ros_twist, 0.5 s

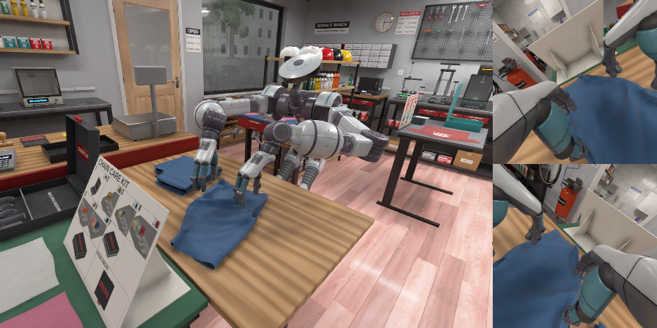R 964 51 108, -1 4 -100, 96 29 0, 76, tips 21 10 153, 30 106 155, 6 106 155. L 934 232 104, 0 -4 -100, -100 1 0, 77, tips 21 -10 153, 30 -107 155, 6 -107 154. Base. Camera 1593 696 572, -74 -54 -39, -60 80 5

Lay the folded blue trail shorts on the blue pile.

right_twist: {linear: {x: 0.001, y: 0.000, z: -0.062}, angular: {x: 0.03, y: 0.00, z: 0.00}}
right_gripper: {position: 0.077}
right_thumb: {thumb_x: 0.000, thumb_y: 0.000, thumb_z: 0.000}
right_index: {index_x: 0.000, index_y: 0.000, index_z: 0.000}
right_middle: {middle_x: 0.000, middle_y: 0.000, middle_z: 0.000}
left_twist: {linear: {x: 0.013, y: -0.017, z: -0.066}, angular: {x: -0.02, y: 0.00, z: 0.12}}
left_gripper: {position: 0.077}
left_thumb: {thumb_x: 0.000, thumb_y: 0.000, thumb_z: 0.000}
left_index: {index_x: 0.000, index_y: 0.000, index_z: 0.000}
left_middle: {middle_x: 0.000, middle_y: 0.000, middle_z: 0.000}
cmd_vel: {linear: {x: 0.000, y: 0.000}, angular: {z: 0.000}}
